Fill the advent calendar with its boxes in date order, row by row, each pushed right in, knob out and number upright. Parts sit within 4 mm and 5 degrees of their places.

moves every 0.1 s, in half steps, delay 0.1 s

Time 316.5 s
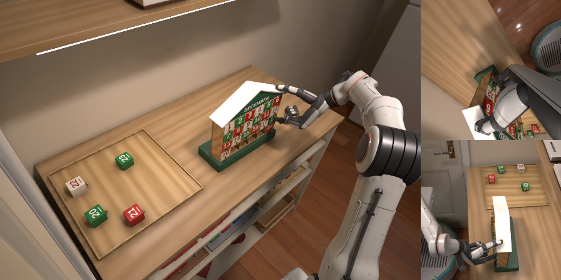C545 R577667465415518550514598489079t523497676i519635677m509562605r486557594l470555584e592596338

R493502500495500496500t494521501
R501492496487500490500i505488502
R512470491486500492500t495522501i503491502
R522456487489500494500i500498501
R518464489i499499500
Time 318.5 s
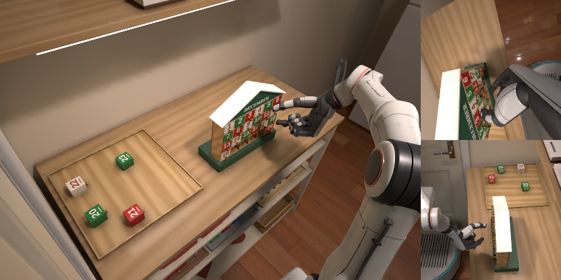C545 R566662436411541521545587521035t521527676i521605678m509561605r486557594l470555585e580584310

R401516416522458484500t500501500i500499500m500501500r500501500l501500500
R399516415522458487500t500505500i500496500m500501500r500501500l501500499
R396516412523458490500t500497501i499504501m500500501r500500501l500500501
R398516416522460491500
R399516417520460493500
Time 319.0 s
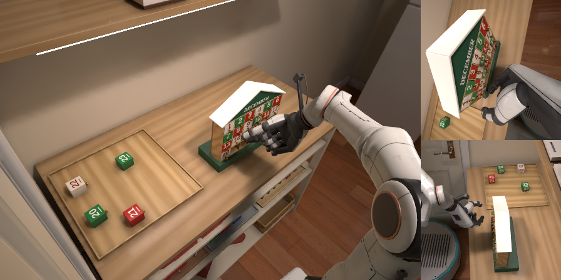C545 R538667412414552497541572556028t522532677i522602678m509562605r486557594l470555585e576582290

R398518419521460496500
R394518418521458498500
R395516424520460500500
R392516431520458500500
R384518441522456501500
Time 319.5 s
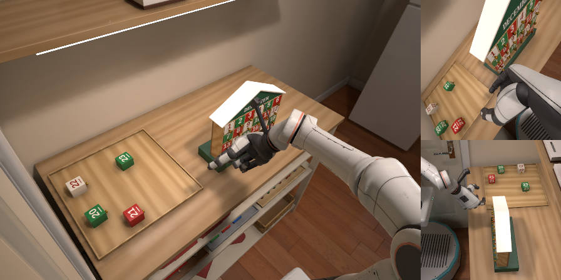C545 R510672389422558476517556581031t522530677i521603678m509562606r486557594l469555585e579583280

R375518454524454501500
R369518465524452501500
R364518475526452502500
R365520484526454502500
R362520487529456502500
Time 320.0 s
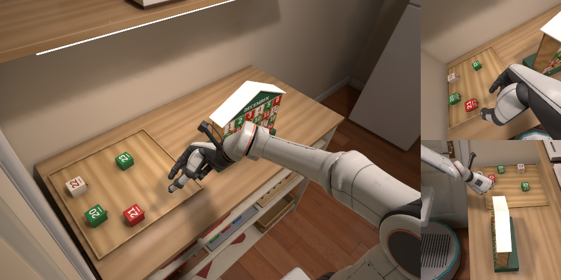C545 R476679378439567459478536591031t522530677i521603678m509562606r486557594l469555585e574582296

R361522489530458503500
R362526487532458504500
R367532488532458504500
R380536487532460504500
R403536490530466503500
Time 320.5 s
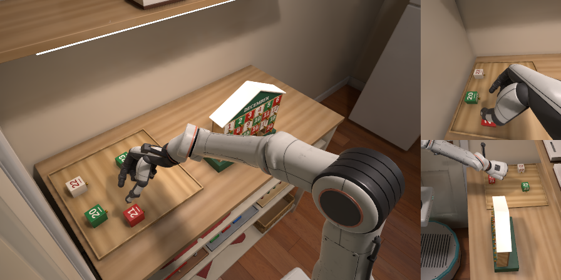C545 R441688374459581457441512580031t522530677i521603678m509562606r486557594l469555585e554587313

R436532492523476502500
R469524494514484501500
R491510498
hold
R500500503500502503500
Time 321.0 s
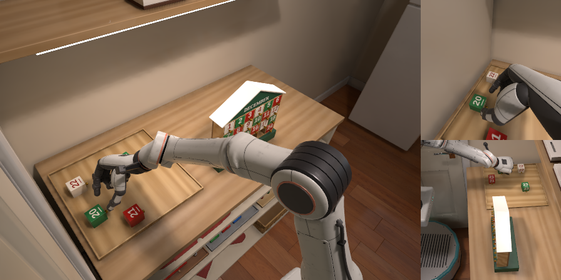C545 R430695373467587463427501568031t522530677i521603678m509562606r486557594l469555585e547591317

hold
hold
R503496500
hold
R499500494
R492510484
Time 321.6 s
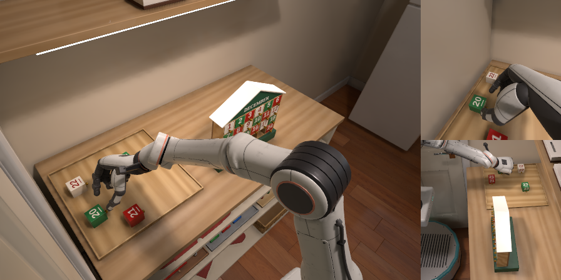C545 R430695373466587464428500569031t522530677i521603678m509562606r486557594l469555585e547591317

R488520476
R490528480
R497530488
R501528496
R501520498
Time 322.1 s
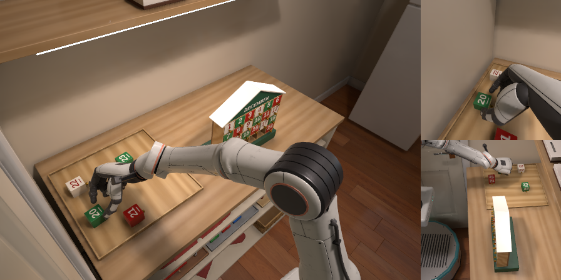C545 R427702369466587464427500569031t522530677i521603678m509562606r486557594l469555585e544592318

hold
hold
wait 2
R503498500
R504498501
hold
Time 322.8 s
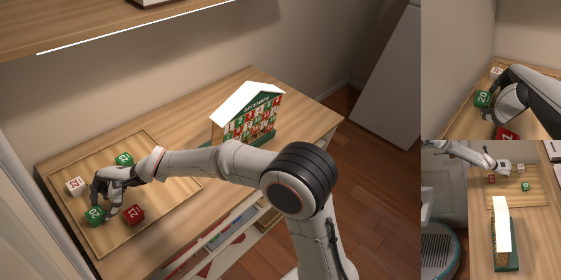C545 R427704369466587464427500569031t522530677i521603678m509562606r486557594l469555585e543592319

hold
hold
Rt500506500i500494500
hold
Rt500506500i500494500
Rt500505500i500494500
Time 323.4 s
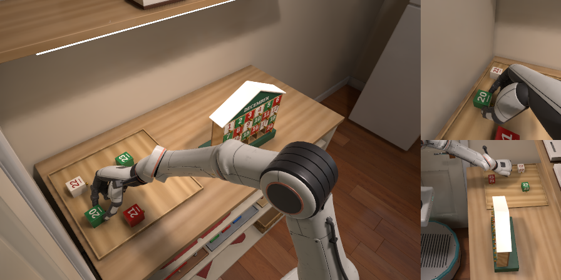C545 R427704369466587464428500569023t522535677i522598679m509562605r486557594l469555585e543592319

Rt500504499i500495499l501500499
Rt501513496i502486496m500500497r500501497l501501497
Rt501523493i503477493m500499495r500500496l501501496
Rt502526493i503475493r500500496l501501496
R503488500m500500495r500500496l501501496
R503472500500502500500m500500495r500500496l501501497
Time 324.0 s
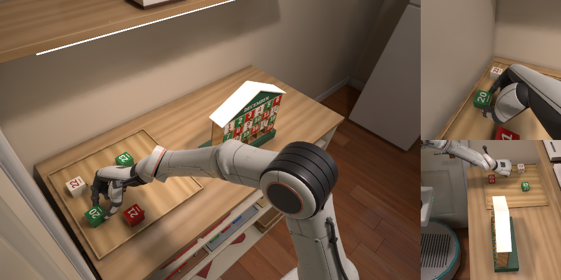C545 R427704369466587464427500569020t521537676i521596678m509561601r486557589l470556580e543592319

R516454505498510499500m500500496r500501496l500501497
R542446514495520496500i504475493m500500496r500501496l500500497
R575446526493530492500m500500496r499501496l500500497
R605454536494536491500m500500496r499501496l500501497
R629464541494540488500m500501497l500501497
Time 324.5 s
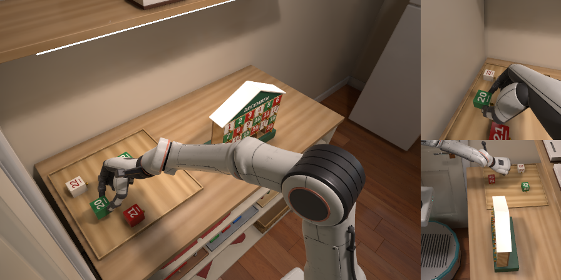C545 R438692373462587467441505581020t521537676i522596678m509561593r486558583l470558575e556586309

R637480537495540486500m500502498r500502498l500501498
R638492536496540485500
R638498533496540485500m500502498r500502498l500501499
R642502531498542486500
R640504530501542486500
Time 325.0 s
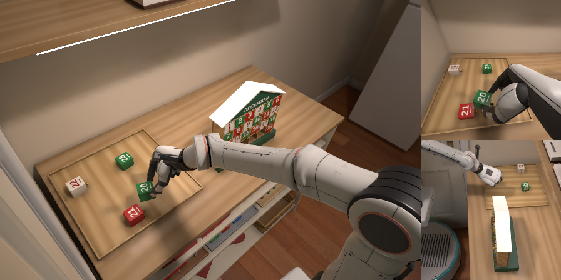C545 R474688383460589479477512596021t521537676i522596678m509564589r486561580l469559572e574582294

R640506530501544486500
R643506532502546487500
R640508533504548488500
R636508535507550488500
R633508542508552489500
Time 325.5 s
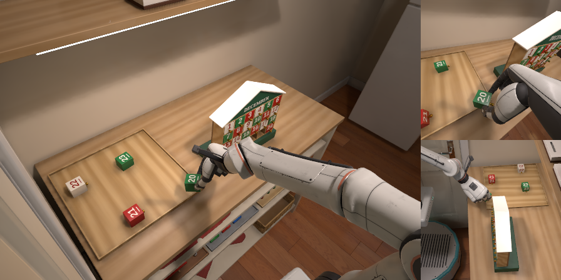C545 R511689392461592497519511597021t521537676i522596678m509564589r486561579l469560572e583583280

R630508553510554493500
R621510565514554498500
R602512577517552500500
R580510580518548506500
R554508575518540509500
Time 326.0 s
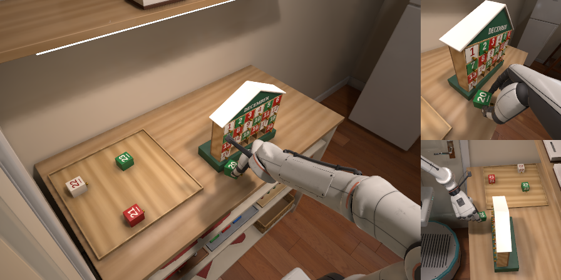C545 R542692409466591524562502579021t521537676i522596678m509564589r486561579l469560572e579582283

R531506556516530509500
R509502534511518508500
R500500517506510505500
hold
R500500500
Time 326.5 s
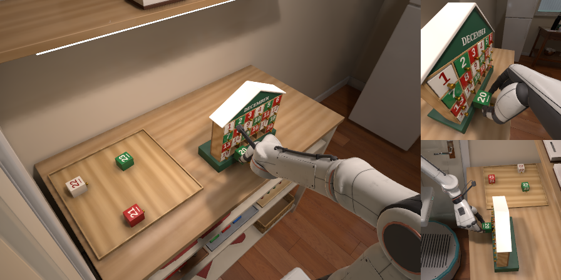C545 R547693421465585539575501566021t521537676i522596678m509564589r486561579l469560572e577582291

hold
hold
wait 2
R500500500
hold
R500500500
